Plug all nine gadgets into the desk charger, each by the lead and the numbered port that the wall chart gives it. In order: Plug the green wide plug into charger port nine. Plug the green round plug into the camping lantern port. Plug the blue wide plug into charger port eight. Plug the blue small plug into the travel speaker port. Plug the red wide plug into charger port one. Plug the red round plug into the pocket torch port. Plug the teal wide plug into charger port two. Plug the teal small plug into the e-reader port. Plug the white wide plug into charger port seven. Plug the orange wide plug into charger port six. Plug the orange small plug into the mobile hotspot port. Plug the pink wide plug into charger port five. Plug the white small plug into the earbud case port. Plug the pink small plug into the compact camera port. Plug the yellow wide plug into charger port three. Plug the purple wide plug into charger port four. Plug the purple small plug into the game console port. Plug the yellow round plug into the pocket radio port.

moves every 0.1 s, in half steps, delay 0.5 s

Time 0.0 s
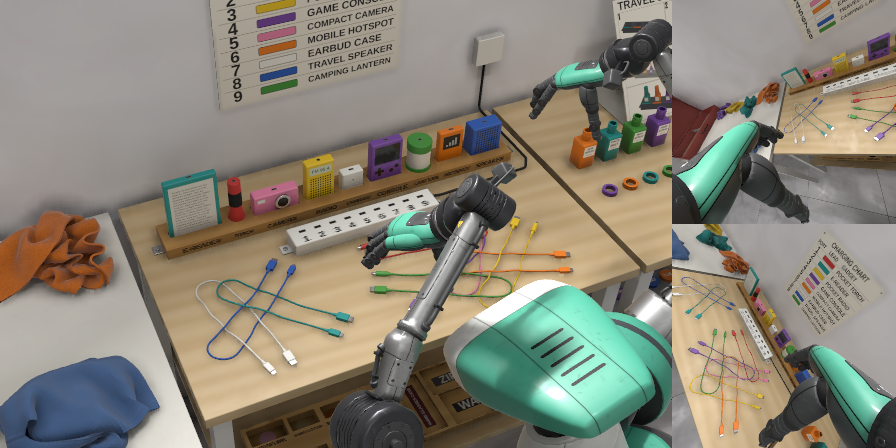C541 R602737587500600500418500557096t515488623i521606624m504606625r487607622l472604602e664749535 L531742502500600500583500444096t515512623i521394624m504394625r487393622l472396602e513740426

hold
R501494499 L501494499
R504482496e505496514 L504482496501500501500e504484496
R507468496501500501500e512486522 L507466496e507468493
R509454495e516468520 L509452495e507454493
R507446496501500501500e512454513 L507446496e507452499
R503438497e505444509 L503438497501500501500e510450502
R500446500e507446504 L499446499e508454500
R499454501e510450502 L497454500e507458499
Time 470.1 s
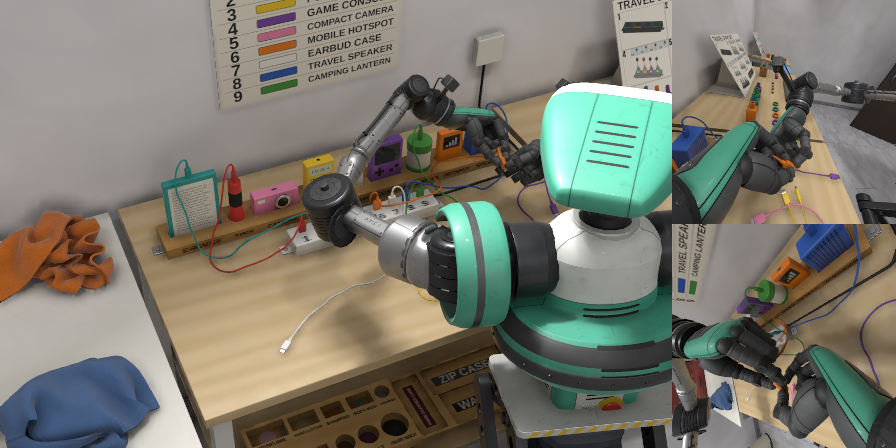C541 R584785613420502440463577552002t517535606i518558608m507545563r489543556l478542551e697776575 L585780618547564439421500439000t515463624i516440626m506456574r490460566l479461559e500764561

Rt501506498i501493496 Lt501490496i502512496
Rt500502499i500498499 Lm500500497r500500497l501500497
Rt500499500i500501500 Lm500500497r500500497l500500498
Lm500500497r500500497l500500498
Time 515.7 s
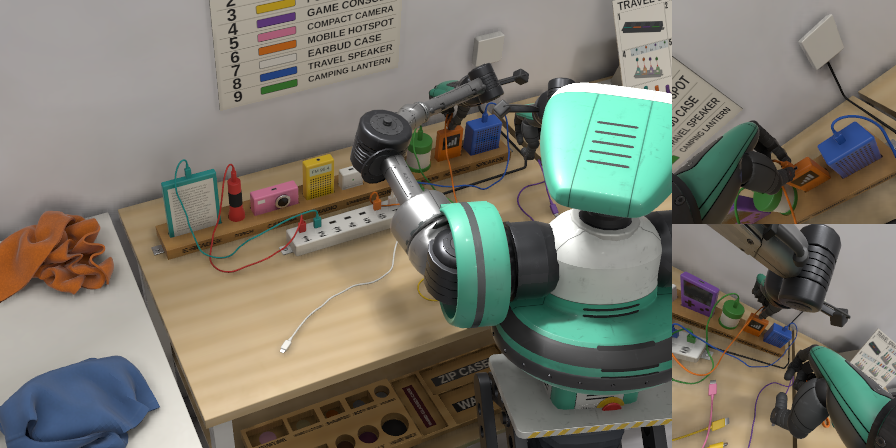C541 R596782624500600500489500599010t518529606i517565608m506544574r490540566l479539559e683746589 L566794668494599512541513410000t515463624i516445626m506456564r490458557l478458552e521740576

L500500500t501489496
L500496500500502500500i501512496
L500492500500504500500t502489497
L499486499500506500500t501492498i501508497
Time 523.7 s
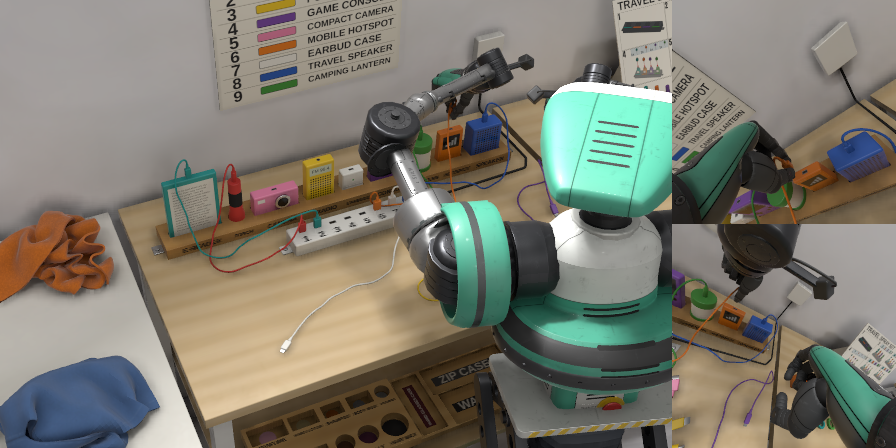C541 R614779633500600500489500599010t518529606i517565608m506544574r490540566l479539559e697747582 L566785667490599509548513413000t515464625i516446626m506456567r490459559l479460554e524737577

R606486552 L577508433492530494500t501487496i502514495r500499498
R606486552500500500500 L577508436490530493500t502485495i503515494r500499498
R596486547 L570508440490528495500l500500499
R581488540 L561504448493524496500t502486496i502513495m500499499e508498503
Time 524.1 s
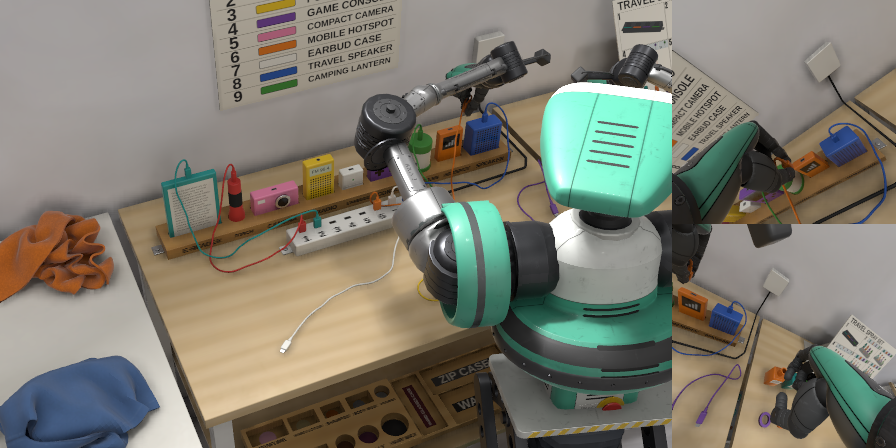C541 R636776644500600500489500599010t518529606i517565608m506544574r490540566l479539559e709746573 L574778657492599508542511410000t515464625i516445626m506455567r490458559l479459554e522731575

R558492528 L545504461494516497500t502487496i500512496
R538494517e503492497 L529502476496510496500t502489496i500510496
R517496509 L513500488497506497500t503492498i501508497m500500501
Lm500501502r500501501l501500501
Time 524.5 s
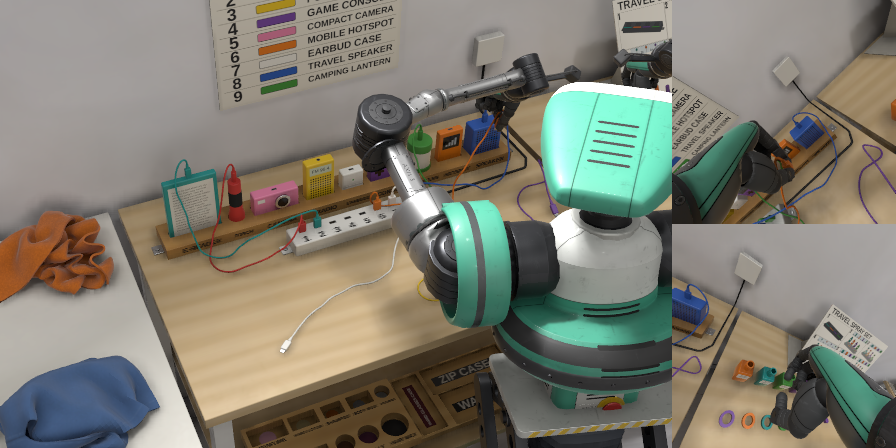C541 R658774655500600500489500599010t518529606i517565608m506544574r490540566l479539559e714746568 L589779644497600504524505403000t514464625i517447626m506455564r490457557l478458552e521732574

R500500500 Lr500501502
Lm500501502l501501502
hold
hold
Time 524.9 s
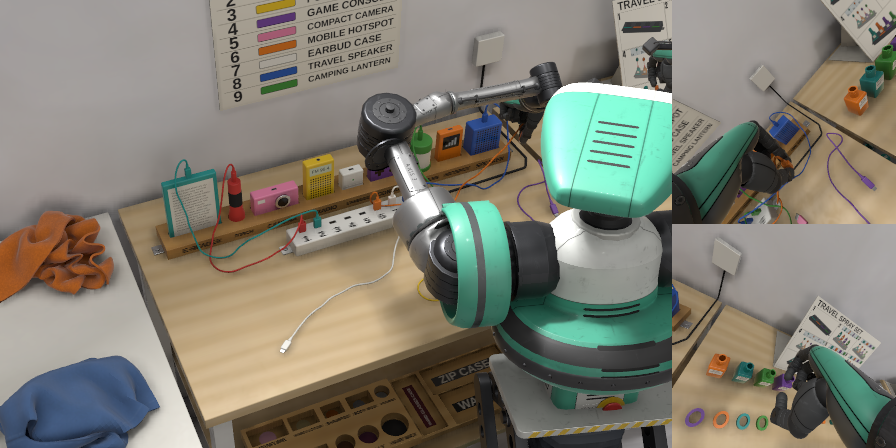C541 R671772662500600500489500599010t518529606i517565608m506544574r490540566l479539559e715746566 L599780635500600500512500401000t514464625i516446626m506455563r490457556l478458551e523731575

B498503503
B493510513
B485520528
B476529543
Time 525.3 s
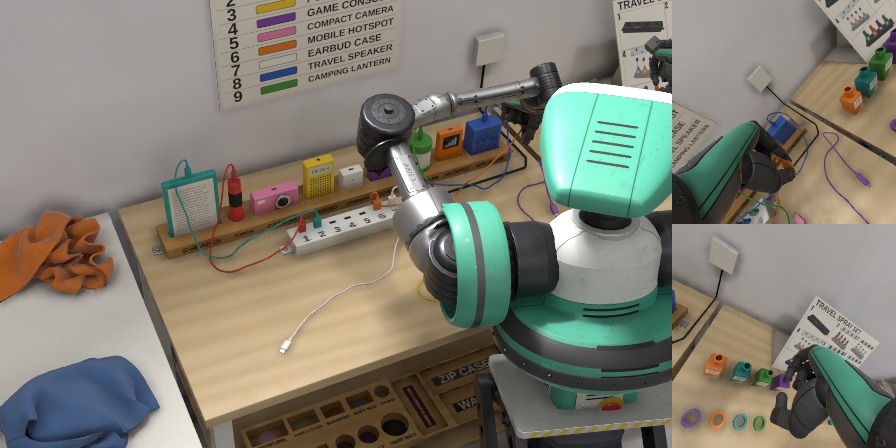C541 R672772662500600500489500599010t518529606i517565608m506544574r490540566l479539559e715745566 L600780635500600500511500401000t515464625i517446626m506456565r490458558l479459553e522732575

B470536553
B467540558
B466541559
B468538556
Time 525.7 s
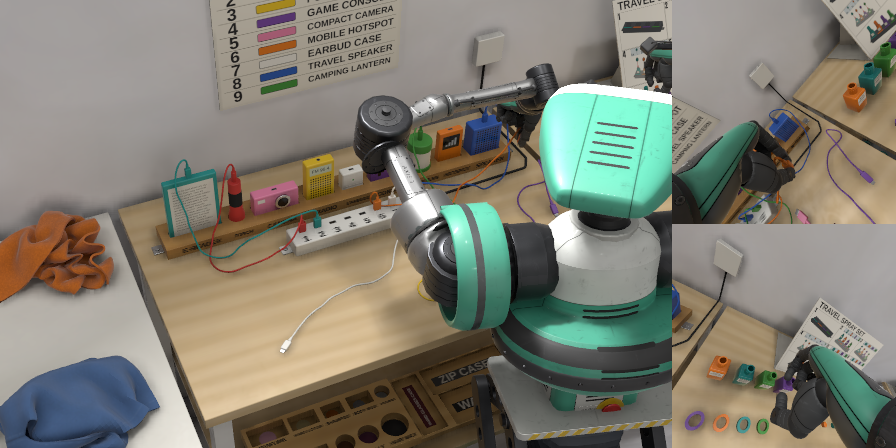C541 R667773663499600500487500599010t518529606i517565608m506544574r490540566l479539559e712745567 L595780633500600499513499401000t515464625i517446626m506456566r490458558l479459553e520732573

B473532548
B481524536
B489515521
Lt500492497
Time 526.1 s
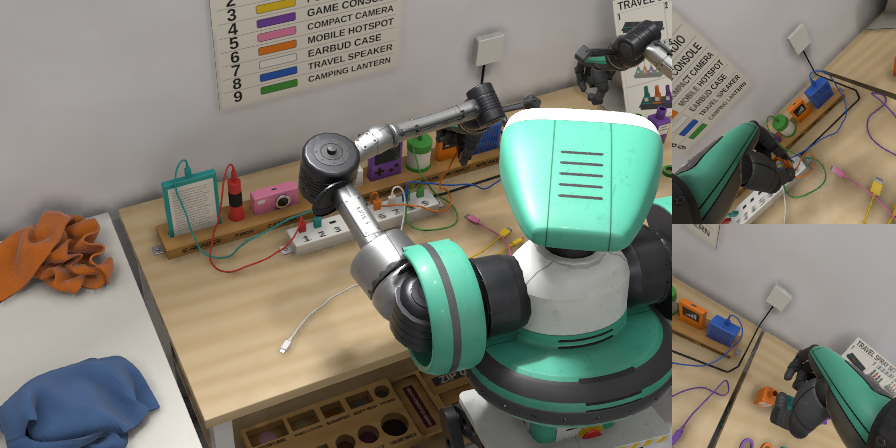C541 R627772655500600500472500596010t518529606i517565608m506544574r490540566l479539559e690745568 L561780615500600500528500404000t515464625i517446626m506456566r490458558l479459553e499732548

hold
hold
hold
hold
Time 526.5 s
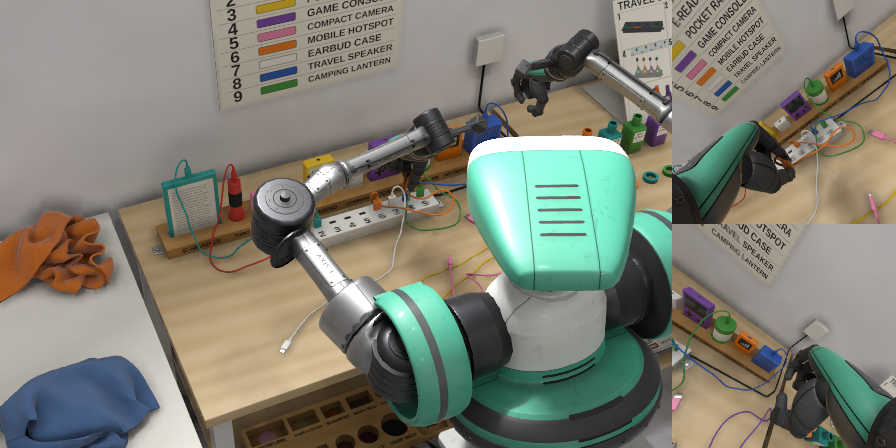C541 R597771644500600501461500592010t518529606i517565608m506544574r490540566l479539559e668745566 L536779597501600500539500408000t515464625i517446626m506456566r490458558l479459553e481732520

hold
hold
hold
hold
